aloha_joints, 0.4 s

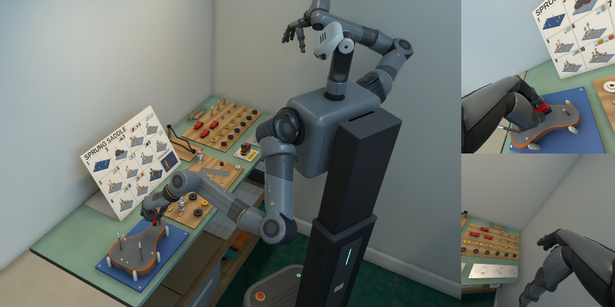R joints 61 87 -32 123 80 -85 53, 551 -254 497, 0 0 -100, 100 0 0, 96, tips 17 -13 122, 29 106 123, 6 107 125, -18 107 121. L joints -48 26 23 130 9 -63 52, 257 560 137, 2 3 -100, -55 -83 -4, 7, tips 16 -35 123, 24 -58 125, 6 -58 124, -13 -42 57. Torso joints 756. Base. Camera -789 953 1287, 65 -44 -62, -54 -84 3
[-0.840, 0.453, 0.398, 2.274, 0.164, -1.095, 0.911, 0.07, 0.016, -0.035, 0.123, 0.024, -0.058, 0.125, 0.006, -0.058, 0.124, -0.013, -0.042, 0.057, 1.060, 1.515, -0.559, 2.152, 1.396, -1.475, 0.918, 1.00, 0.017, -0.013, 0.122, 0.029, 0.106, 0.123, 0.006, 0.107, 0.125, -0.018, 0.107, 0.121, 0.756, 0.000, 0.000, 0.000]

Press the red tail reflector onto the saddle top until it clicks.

[-0.669, 0.415, 0.489, 2.137, 0.031, -1.355, 1.153, 0.00, 0.022, -0.068, 0.107, 0.022, -0.038, 0.116, 0.006, -0.043, 0.115, -0.013, -0.043, 0.056, 1.059, 1.514, -0.559, 2.153, 1.395, -1.475, 0.918, 1.00, 0.017, -0.013, 0.122, 0.029, 0.106, 0.124, 0.006, 0.107, 0.125, -0.018, 0.107, 0.121, 0.756, 0.000, 0.000, 0.000]
